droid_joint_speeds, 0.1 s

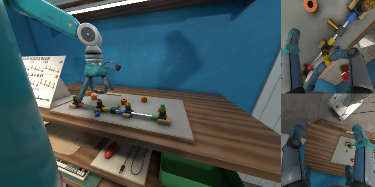R joints 123 34 -79 78 123 -98 -18, 417 -21 360, 0 0 -100, 0 100 0, 126, tips 0 -73 123, 72 0 123, 0 72 123, -72 0 123. L joints 55 117 -71 133 -82 64 -37, 271 469 104, 0 1 -100, 39 -92 -1, 15, tips 0 15 111, 80 0 120, 0 -14 112, -87 0 116. Torso joints 420. Base. Head 47 19. Camera 140 68 235, 64 69 -33, 73 -68 0

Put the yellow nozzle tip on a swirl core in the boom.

[0.00, 0.01, 0.00, 0.02, 0.00, 0.00, 0.01, 0.00, 0.000, 0.000, 0.000, 0.000, 0.000, 0.000, 0.000, 0.000, 0.000, 0.000, 0.000, 0.000, -0.05, 0.06, -0.06, 0.03, -0.05, -0.10, -0.04, 1.00, 0.000, 0.000, 0.000, 0.000, 0.000, 0.000, 0.000, 0.000, 0.000, 0.000, 0.000, 0.000, 0.000, 0.000, 0.000, 0.00, 0.00, 0.00]
